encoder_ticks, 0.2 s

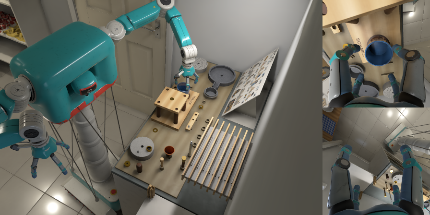R joints 65 91 -38 124 -67 103 144, 327 -360 372, 0 0 -100, 0 100 0, 126, tips 0 -73 123, 72 0 123, 0 72 123, -72 0 123. L joints 52 94 -73 111 -90 64 -109, 359 476 138, 1 0 -100, -75 -66 0, 94, tips 0 54 123, 53 0 123, 0 -53 123, -54 0 123. Torso joints 593. Base. Camera 952 -543 1279, -39 52 -76, 79 61 1
2789,3088,1619,3462,1280,3225,3681,126,0,-73,123,72,0,123,0,72,123,-72,0,123,2634,3121,1216,3316,1021,2777,809,94,0,54,123,53,0,123,0,-53,123,-54,0,123,593,0,0,2048

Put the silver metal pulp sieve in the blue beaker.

2789,3088,1619,3461,1280,3225,3681,126,0,-73,123,72,0,123,0,72,123,-72,0,123,2645,3098,1226,3227,1053,2799,764,98,0,56,123,56,0,123,0,-56,123,-56,0,123,593,0,0,2048
